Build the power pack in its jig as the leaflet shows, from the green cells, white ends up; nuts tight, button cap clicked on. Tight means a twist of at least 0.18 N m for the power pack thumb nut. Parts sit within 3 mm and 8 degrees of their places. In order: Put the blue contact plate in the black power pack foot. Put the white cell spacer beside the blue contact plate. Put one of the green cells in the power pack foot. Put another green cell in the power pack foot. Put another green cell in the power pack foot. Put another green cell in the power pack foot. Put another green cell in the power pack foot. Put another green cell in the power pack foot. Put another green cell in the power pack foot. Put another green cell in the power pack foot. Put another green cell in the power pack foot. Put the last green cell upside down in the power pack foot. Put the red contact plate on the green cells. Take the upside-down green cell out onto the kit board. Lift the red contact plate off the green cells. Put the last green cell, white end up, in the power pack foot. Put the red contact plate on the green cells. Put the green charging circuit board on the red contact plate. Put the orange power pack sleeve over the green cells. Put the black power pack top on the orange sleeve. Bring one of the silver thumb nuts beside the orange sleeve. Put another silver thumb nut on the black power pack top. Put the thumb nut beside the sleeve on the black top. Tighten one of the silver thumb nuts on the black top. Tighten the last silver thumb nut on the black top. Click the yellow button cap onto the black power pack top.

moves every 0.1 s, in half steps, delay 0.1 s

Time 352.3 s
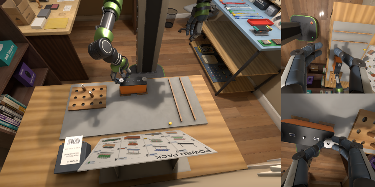C557 R475642363498600500405498470018t500481644i512517646m488516646e470558439 L567597405499600500512500401030t500524645i512477646m488477647e585572501

R501498501497660497500
R501498501497656497500
R501498501496652499500
R501498501496634499500
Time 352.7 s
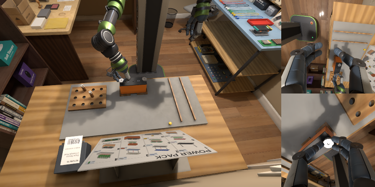C557 R475642363499600502417499556018t500481645i512517646m488516646e472566456 L567597405499600500512500401030t500524645i512477646m488477647e585572501

R501498501494612500500
R501498501494562500500t500504499i500497499m500498499
R501498501497504500500t500499500i500501500m500501500
R501498501499446501500t500498500i500502500m500502500
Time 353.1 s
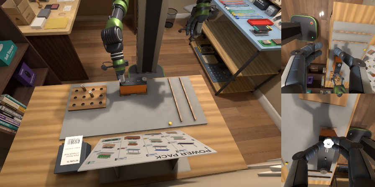C557 R475642363500600500469500595018t500481645i512517646m488516646e474569464 L567597405499600500512500401030t500524645i512477646m488477647e585572501

R501498504499400501500t500498500i500502500m500502500
R503498503499370501500
R501498501499354499500
R503498500500346497500
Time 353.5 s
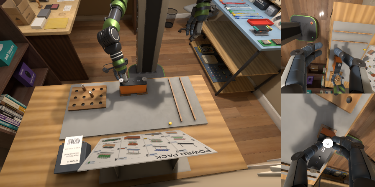C557 R475642363499600501440499580023t500478645i512519646m488518646e473568460 L567597405499600500512500401030t500524645i512477646m488477647e585572501

R501496501500342497500i500501500m500501500
R501496501500340497500t500501500m500502500
R500496503501342499500t500500501i500502500
R501494504501342499500t500500501
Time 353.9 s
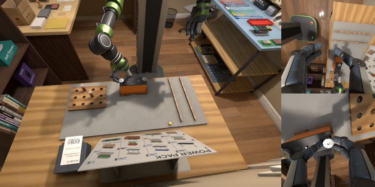C557 R475642363499600499400499495024t500478645i512520646m488519646e470561445 L567597405499600500512500401030t500524645i512477646m488477647e585572501

R501494504503342500500t500499500m500501500
R501494504501340501500m500501501
R500494506501340501500m500501501
R500496506501340501500
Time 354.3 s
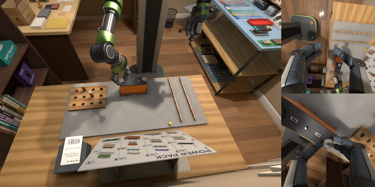C557 R475642363501600498441499419026t500478645i512521646m488521646e471551429 L567597405499600500512500401030t500524645i512477646m488477647e585572501

R499496504501340504500
R499496504501340504500
R497496503500340506500
R497496503499340504500
